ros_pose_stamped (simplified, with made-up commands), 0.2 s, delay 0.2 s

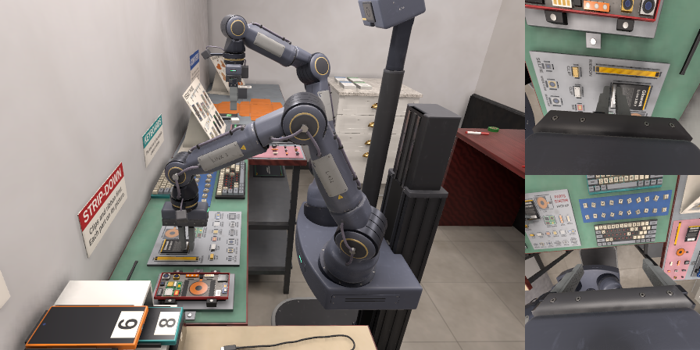R 395 -206 325, 0 0 -100, 0 -100 0, 110. L 507 158 28, 1 0 -100, 100 0 1, 10. Base. Camera 355 907 604, -5 -90 -44, -100 4 3
right_pose: {position: {x: 0.3950, y: -0.2064, z: 0.3246}, orientation: {x: -1.000, y: 0.001, z: 0.001, w: 0.000}}
right_gripper: {position: 0.1100}
left_pose: {position: {x: 0.5066, y: 0.1582, z: 0.0277}, orientation: {x: 0.709, y: 0.706, z: 0.003, w: 0.001}}
left_gripper: {position: 0.0100}
base: {forward: 0.0000, left: 0.0000, turn_left: 0.000}

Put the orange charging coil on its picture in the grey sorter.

right_pose: {position: {x: 0.3951, y: -0.2065, z: 0.3245}, orientation: {x: -1.000, y: 0.001, z: 0.000, w: 0.000}}
left_pose: {position: {x: 0.5018, y: 0.1701, z: 0.0489}, orientation: {x: 0.708, y: 0.706, z: -0.012, w: 0.012}}
left_gripper: {position: 0.0130}
base: {forward: -0.0001, left: 0.0001, turn_left: 0.000}
